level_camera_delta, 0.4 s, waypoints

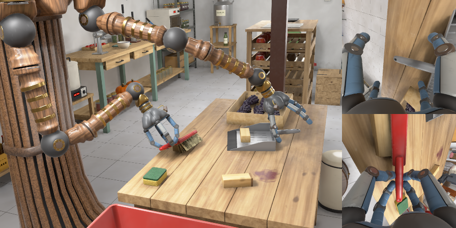R -36 653 1544, 52 81 -28, 11 -39 -91, 25, tips 0 -24 175, 20 5 174, 4 21 174, -21 -3 174. L 533 638 1669, 56 82 -9, -68 40 -61, 195, tips 0 109 179, 110 0 179, 0 -110 179, -109 0 179. Camera 721, -2 32 95, 100 5 0

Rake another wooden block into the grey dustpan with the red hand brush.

R507449495500493497484t503524484i475476482m477476483r527522481 L501500500500500501500t500500500r499500500
